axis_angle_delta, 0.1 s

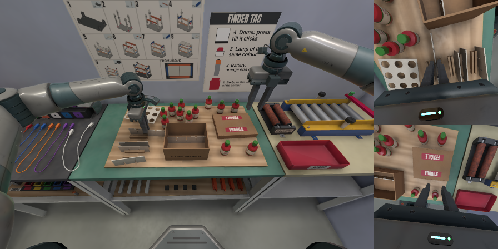R 599 -288 211, 0 0 -100, 1 -100 0, 38. L 601 205 59, 0 0 -100, -100 8 0, 12. Base. Head 0 48. Camera 135 0 612, 67 0 -74, 0 -100 0

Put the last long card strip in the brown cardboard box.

right position: 0.0 0.0 0.0
left position: 0.0 0.0 -1.0; rotation: -0.16 -0.98 0.15 0.1
base: 0.0 0.0 0.0
